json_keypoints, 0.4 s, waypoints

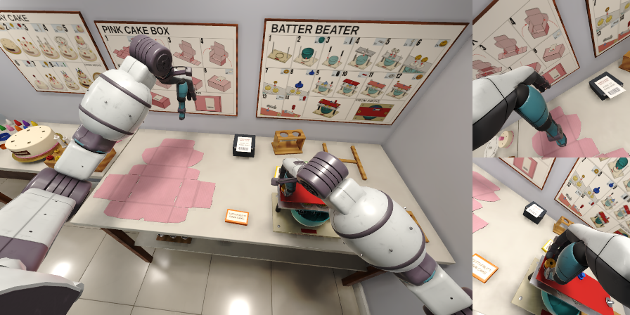R 499 -124 196, 0 0 -100, 100 5 0, 23, tips 20 35 153, 34 79 154, 9 78 154. L 743 286 348, 0 0 -100, -100 0 0, 119, tips 21 13 152, 30 -130 154, 6 -130 154. Base. Camera 107 9 748, 68 8 -73, 12 -99 0
{"right": {"points": [498.5, -124.7, 315.7, 477.6, -125.2, 195.6, 520.2, -123.2, 195.7], "thumb": [20.2, 35.3, 153.4], "index": [33.8, 78.8, 153.9], "middle": [9.1, 78.0, 153.7]}, "left": {"points": [742.6, 286.4, 468.4, 673.1, 286.4, 348.4, 812.1, 286.4, 348.5], "thumb": [21.4, 13.5, 151.9], "index": [29.9, -129.6, 153.6], "middle": [5.8, -130.1, 154.5]}, "base": [0.0, 0.0, 0.000]}

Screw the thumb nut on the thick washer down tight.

{"right": {"points": [498.0, -123.5, 314.7, 479.8, -139.0, 194.6, 518.0, -109.7, 194.7], "thumb": [20.5, 33.3, 152.4], "index": [33.8, 82.2, 153.9], "middle": [9.0, 82.2, 152.9]}, "left": {"points": [742.8, 286.7, 467.9, 673.3, 286.7, 347.9, 812.3, 286.7, 347.9]}}
